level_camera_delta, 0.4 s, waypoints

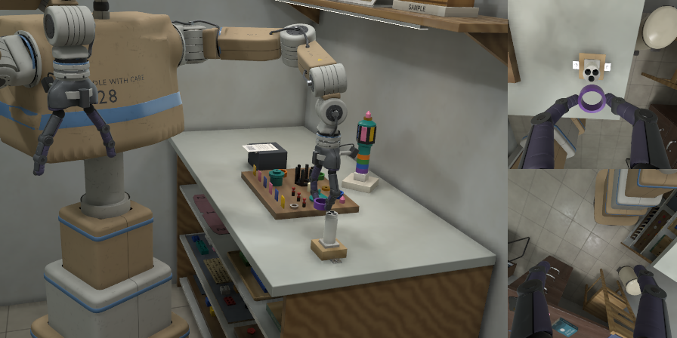R -305 347 990, 0 100 0, 66 0 75, 126, tips 0 -74 146, 0 74 147. L 197 550 1327, 0 100 0, 42 0 -91, 35, tips 0 26 146, 0 -26 146. Base. Camera 701, 2 34 94, 100 -5 0

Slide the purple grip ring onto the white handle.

R500500500500500500500 L529511513500500500485t500487495i500520493 B500500500
